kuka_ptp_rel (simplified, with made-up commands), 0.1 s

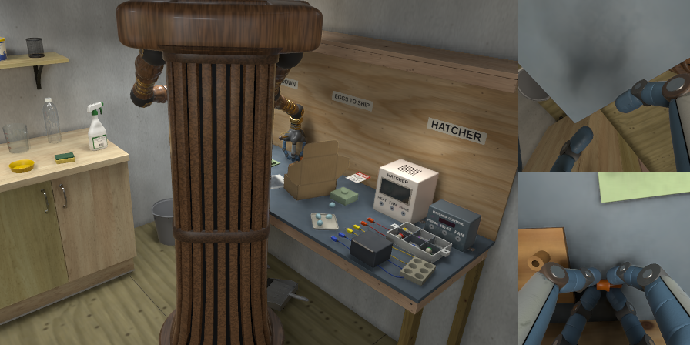R joints -10 56 90 41 -66 -65 -26, 778 -407 858, 0 0 -100, 98 -19 0, 18, tips 0 -19 178, 19 0 179, 0 19 179, -19 0 178. L joints 28 52 -78 79 51 -92 95, 729 89 1019, 0 -1 -100, -67 -74 1, 46, tips 0 32 163, 144 0 159, 0 -33 163, -146 0 157. Torso joints 602. Base. Camera -1605 -21 1858, 91 -7 -42, -6 -100 3

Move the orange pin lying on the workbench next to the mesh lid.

R: PTP_REL {A1 -1.49, A2 0.39, A3 0.25, A4 2.76, A5 0.62, A6 -1.21, A7 -1.20}
R: GRIP(3.3)
L: PTP_REL {A1 0.05, A2 -0.01, A3 -0.01, A4 0.07, A5 0.00, A6 -0.02, A7 0.00}
